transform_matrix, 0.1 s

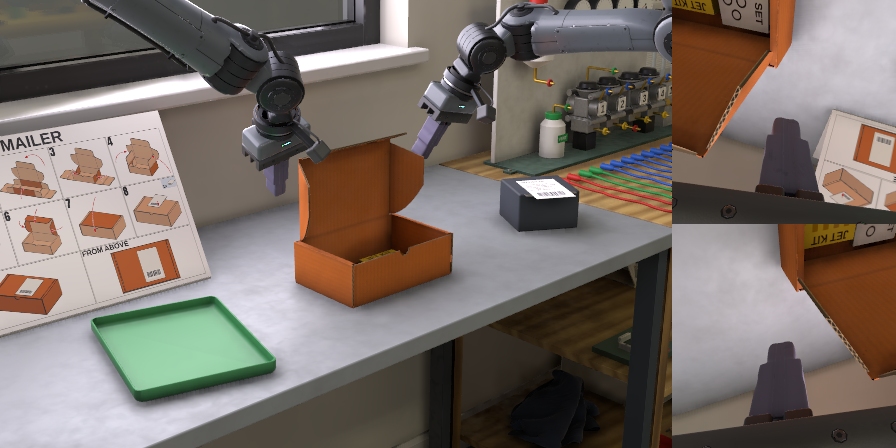R 405 -136 184, 34 34 -88, -33 91 23, 0. L 329 177 185, 46 -15 -88, -12 96 -23, 0. Base. Camera -1128 786 659, 85 -42 -32, -44 -90 -1
right matrix: -0.881 -0.333 0.337 0.405 -0.215 0.914 0.343 -0.136 -0.423 0.230 -0.877 0.184; gripper: 0.000
left matrix: -0.881 -0.124 0.456 0.329 -0.214 0.965 -0.153 0.177 -0.421 -0.232 -0.877 0.185; gripper: 0.000
base: 0.000 0.000 0.000

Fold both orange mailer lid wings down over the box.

right matrix: -0.879 -0.336 0.337 0.405 -0.218 0.913 0.344 -0.135 -0.424 0.229 -0.876 0.184
left matrix: -0.881 -0.124 0.456 0.330 -0.214 0.965 -0.153 0.177 -0.421 -0.232 -0.877 0.185
